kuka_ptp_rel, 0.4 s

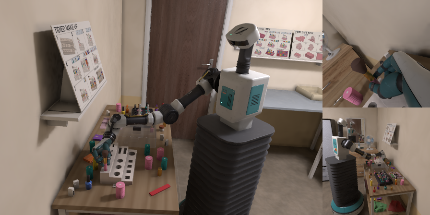R joints 51 7 47 69 -59 4, 701 -90 95, 0 92 -40, 100 0 -1, 2, tips 15 35 124, 16 59 126, 7 45 63, -11 43 56, -22 42 50. Torso joints 312. Base. Camera 958 749 751, -49 -78 -39, -86 51 8

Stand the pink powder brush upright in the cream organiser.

PTP_REL {A1 0.10, A2 -0.04, A3 -0.37, A4 0.10, A5 0.11, A6 -0.27}
GRIP(5.5)
SET_thumb({thumb_x -0.6, thumb_y -17.1, thumb_z 4.2})
SET_index({index_x -1.8, index_y 16.2, index_z 4.4})
